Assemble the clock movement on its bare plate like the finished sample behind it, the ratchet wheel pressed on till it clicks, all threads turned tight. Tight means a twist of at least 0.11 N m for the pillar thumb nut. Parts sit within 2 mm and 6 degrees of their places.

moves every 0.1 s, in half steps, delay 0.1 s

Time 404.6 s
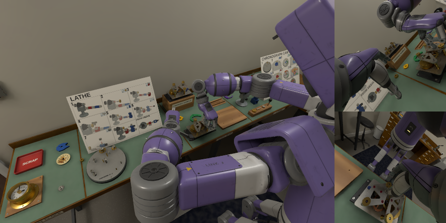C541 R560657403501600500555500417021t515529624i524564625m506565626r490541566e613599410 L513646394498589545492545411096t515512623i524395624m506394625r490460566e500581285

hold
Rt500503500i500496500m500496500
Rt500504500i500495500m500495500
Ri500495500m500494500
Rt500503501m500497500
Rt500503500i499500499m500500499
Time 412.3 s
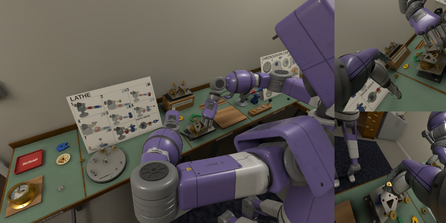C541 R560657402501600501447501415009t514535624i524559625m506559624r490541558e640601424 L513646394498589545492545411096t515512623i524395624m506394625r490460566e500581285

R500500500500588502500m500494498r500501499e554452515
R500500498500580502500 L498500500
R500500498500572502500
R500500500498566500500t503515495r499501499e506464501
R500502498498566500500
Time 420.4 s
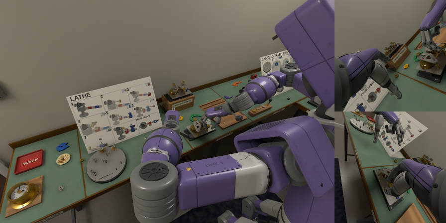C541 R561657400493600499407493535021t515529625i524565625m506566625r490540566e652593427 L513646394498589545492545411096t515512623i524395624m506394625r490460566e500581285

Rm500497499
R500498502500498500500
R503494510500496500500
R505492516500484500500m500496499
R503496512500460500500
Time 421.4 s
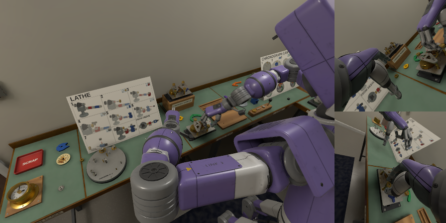C541 R561657402494600498400494508020t515529625i524565625m506564625r490540566e655587428 L513646394498589545492545411096t515512623i524395624m506394625r490460566e500581285

Rm500501500
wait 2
Rt500505500i500496500m500495500
Rt500506500
Ri500495500m500495500
Rt500505500i500495500m500500499
Rt500503499i500499500m500498499
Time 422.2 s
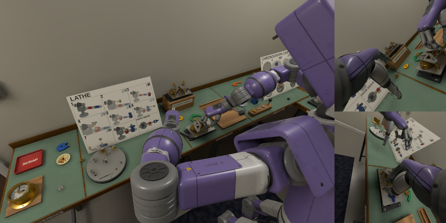C541 R561657402494600498401494508013t515533625i524561625m506561626r490540566e655587428 L513646394498589545492545411096t515512623i524395624m506394625r490460566e500581285

Rt501512496i499496498m500493497r500500498
Rt502517493i498493497m499490496r500500497
hold
R500500500500506500500i498492497m499491496r500500497
R500500498500524500500t501515495r500500497
R502500498500540500500
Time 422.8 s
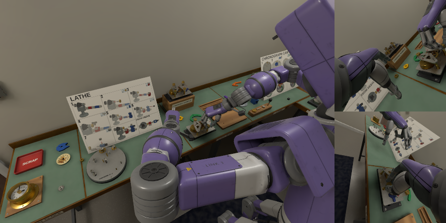C541 R561657402494600498401494512009t516536624i523560625m506560625r490540562e655588427 L513646394498589545492545411096t515512623i524395624m506394625r490460566e500581285

R504500498500546502500t501515495i499493498r500500497
R504500498500548502500t502517494i499492497m500489496
R504500498500548500500t502519493i498490497m500488495r500501497e471520495
R504500498500540500500t503520492i498488496m500486494
R502502498500522500500m500485493r500501498
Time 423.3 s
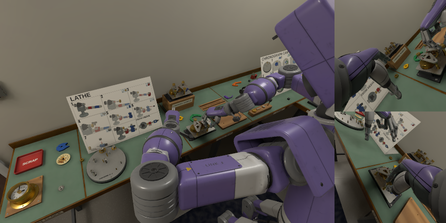C541 R561657401492600500415493552008t513538623i524560625m506562626r490541558e651596427 L513646394498589545492545411096t515512623i524395624m506394625r490460566e500581285

Rr500501499
Rt505520492m499484493r500501499
R504500500500500498500
Rr500501499
hold
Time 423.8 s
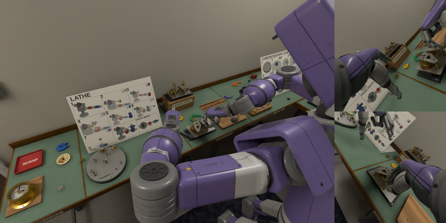C541 R561657401492600501418493557008t513538623i525559625m506562626r490542556e649597426 L513646394498589545492545411096t515512623i524395624m506394625r490460566e500581285

R504502498500508498500
R502502498500532498500
R502502496500542498500e457512490
R502502498500528500500t506520492
hold
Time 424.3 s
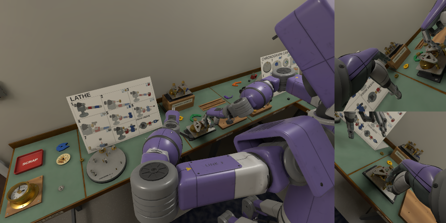C541 R561657401493600503431493573007t512538623i525559625m505561626r490543556e644599425 L513646394498589545492545411096t515512623i524395624m506394625r490460566e500581285

Rt508520492i496488495
hold
R502500496500508498500
R502500496500528498500
R499502494500536498500
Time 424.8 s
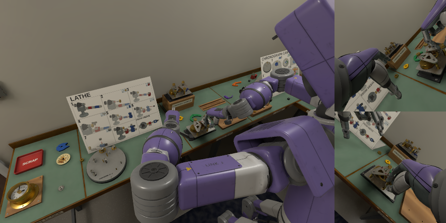C541 R561657401493600503437493577007t514538623i524560625m505560625r490543556e642599424 L513646394498589545492545411096t515512623i524395624m506394625r490460566e500581285

R501500494500522498500
R502500496
hold
R502500496500500500500
Rt507520492i497485494m500487494
hold
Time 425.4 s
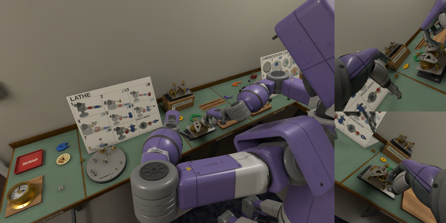C541 R561657401494600504448493585007t514538623i524561625m505560625r490543556e637602423 L513646394498589545492545411096t515512623i524395624m506394625r490460566e500581285

R500500500500500500500
hold
hold
hold
R500500500
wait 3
Rt507516494i497488496m500490495
Rt503506498i499495498m500496498
Rt500499500i500501500m500501500
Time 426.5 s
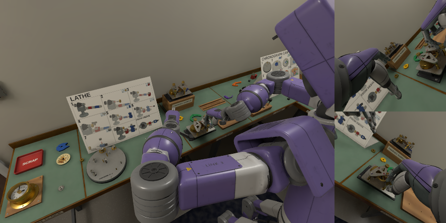C541 R561657401494600504448493585008t514537624i524560625m505559625r490543556e637602423 L513646394498589545492545411096t515512623i524395624m506394625r490460566e500581285

Rt500499500i500501500
Rt500499500i500502500m500502500
Rt500498500i500502500m500502500
Rt500496500i500504500m500504500
Rm500504500
Ri500502500m500502500
Rt501497500i500499500m501500500r500498505
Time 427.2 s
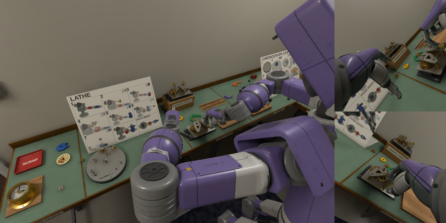C541 R561657401494600504448493585018t513532624i524565625m505565626r490543556e637602423 L513646394498589545492545411096t515512623i524395624m506394625r490460566e500581285

Rr500499505
Rm501500500r500500506
Ri499500500r500499506
Rt501499501m501500500
hold
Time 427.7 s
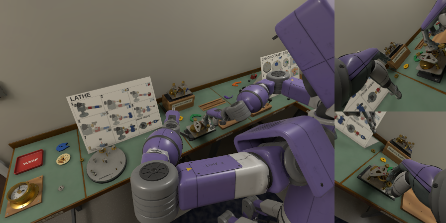C541 R561657401494600504448493585020t514529624i524565625m506565626r490542562e637602423 L513646394498589545492545411096t515512623i524395624m506394625r490460566e500581285

Rr500500501
R500498500500498500500r500500501
R502498498500490498500
R502498500500462498500
R500500504498434500500
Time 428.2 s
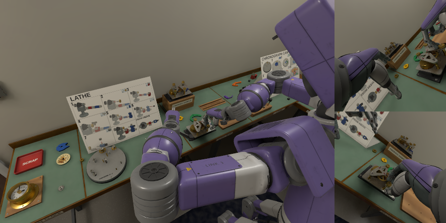C541 R561657401494600504443493582022t515529625i523565625m507565626r490540566e638601423 L513646394498589545492545411096t515512623i524395624m506394625r490460566e500581285

R501500506498420500500e576466521
R501498506500414500500
R500498504500412500500
R498500502498418500500e527448506
R496500504498446502500
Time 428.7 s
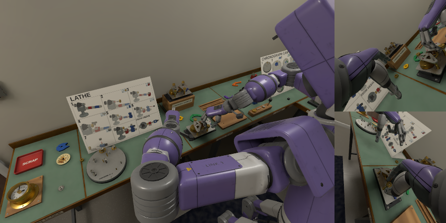C541 R561657402494600499402494520022t515529625i523565625m507565626r490540566e654593427 L513646394498589545492545411096t515512623i524395624m506394625r490460566e500581284

R498502502
hold
hold
hold
Rt500504500i500498500m500497500
Rt500507500i500495500m500495500
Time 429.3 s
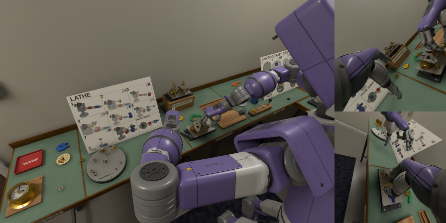C541 R561657402493600497400493505021t515529625i523565625m507565625r490540566e656588428 L513646394498589545492545411096t515512623i524395624m506394625r490460566e500581285

Rm500495500
Rt500506500i500495500m500495500
Rt500501500i500495500m500500499
R500502500t500506498i500498499m500497499
Rt501516495i499494498m499493497r500500498
Rt502524491i498491496m499489496r500500497
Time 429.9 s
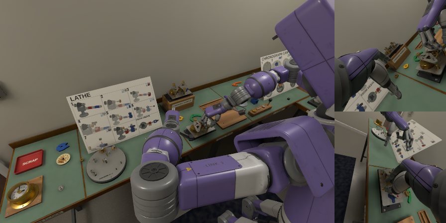C541 R561657402493600497400493505012t515533625i524559626m507561625r490540566e656588428 L513646394498589545492545411096t515512623i524395624m506394625r490460566e500581285

R500502500500502500500t503526490i498489496m499488495
R500502500500518500500i498488496m500488495r500500497
R502502500500536500500t502525490r500500497
R504502498500546500500
R504500498500548500500r500500497
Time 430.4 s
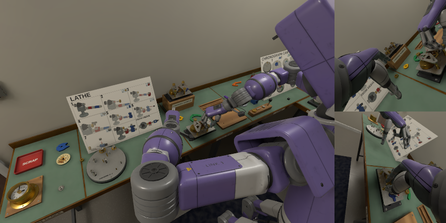C541 R561657402493600498402493517008t515536625i524558625m507560625r490540562e656591427 L513646394498589545492545411096t515512623i524395624m506394625r490460566e500581285

R504502498500550500500e476520496
R504502498500548500500t506523490m498485493r500501497
R504502498500532498500
Rt509522491m498485494r500501498
Rm499483493r500501498
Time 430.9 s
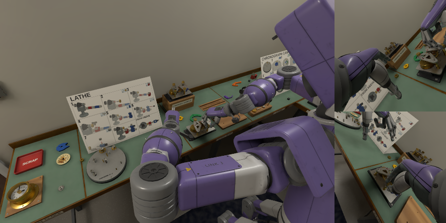C541 R561657401492600501416493554007t511538624i524557625m506563626r490541558e650597426 L513646394498589545492545411096t515512623i524395624m506394625r490460566e500581285

R504502502500502500500
Ri497490495m500482492r500501499
hold
R504502502500504498500
R502502500498524498500t509521491i496488495m500484493
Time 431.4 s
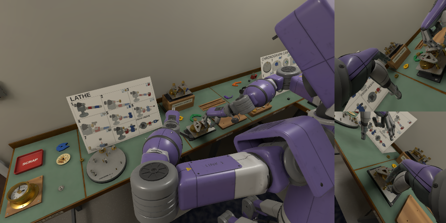C541 R561657401492600502417493555007t512539624i525558625m505562626r490542556e650597426 L513646394498589545492545411096t515512623i524395624m506394625r490460566e500581285

R502502498498544498500
R502500496500536500500
hold
R504502500
Rt505520492m501484492
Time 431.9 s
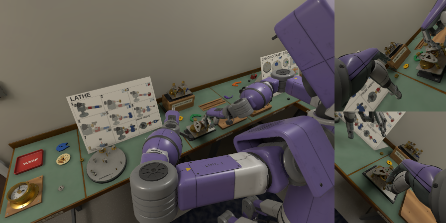C541 R561657401493600503431493572007t516539624i524559625m504562626r490543556e644600425 L513646394498589545492545411096t515512623i524395624m506394625r490460566e500581285

R504502502500506498500
R502502500500526498500e475504494
R502502498500544500500t503520492
R504502498500536500500
R506502499500516498500t498517493i498489496m500485493
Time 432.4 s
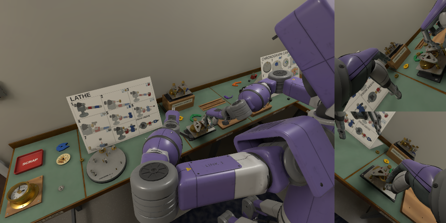C541 R560657401493600504444493582005t520540624i523557624m505562626r490543556e639602423 L513646394498589545492545411096t515512623i524395624m506394625r490460566e500581285

Rt494513494m500483491
Rt494511494i499493497m500486494
R502500500500500500500
hold
Rt494509496
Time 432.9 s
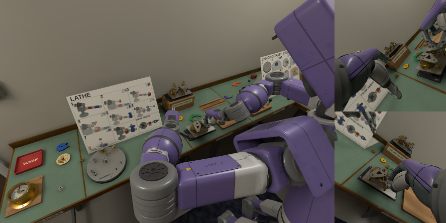C541 R560657401493600505449492586000t524550619i523555624m506562626r490543556e637603422 L513646394498589545492545411096t515512623i524395624m506394625r490460566e500581285

hold
R500500500500500500500
Rm500486494
hold
Rt494508495i499493497
hold
R500500500500500500500t494507495i499492498
Rt494507495i498493498
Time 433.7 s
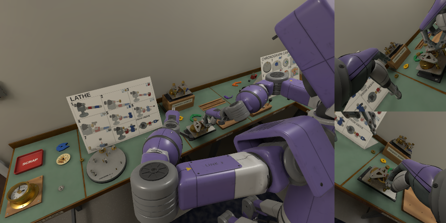C541 R559657401493600505449492586000t524550619i523558625m506560626r490543556e637603422 L513646394498589545492545411096t515512623i524395624m506394625r490460566e500581285

Rt494507495
hold
Rt494507495r500501500
Rt494503497i500496498m500491495r500500501
Rt493491502i501504501m500498498r500499505
Rt492480504i502511502m500505500r500496507
